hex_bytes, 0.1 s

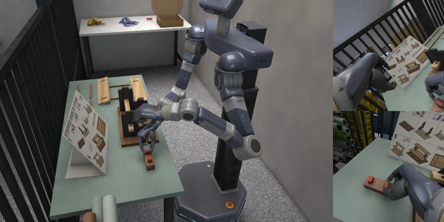R -88 862 968, 11 88 -46, -97 1 -23, 7, tips 14 31 124, 16 61 125, 6 44 68, -10 40 60, -21 40 55. L -109 646 897, -52 84 15, 81 54 -23, 28, tips 15 -15 124, 16 -71 125, 6 -43 74, -10 -40 66, -21 -39 59. Base. Camera 916, 0 55 84, 100 0 0

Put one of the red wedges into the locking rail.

800800800800800800FFF8007CC81A7F383481A800800800800800800800800800800800800800800800BFE8027E67FF800800800800800800800800800800800800800800800
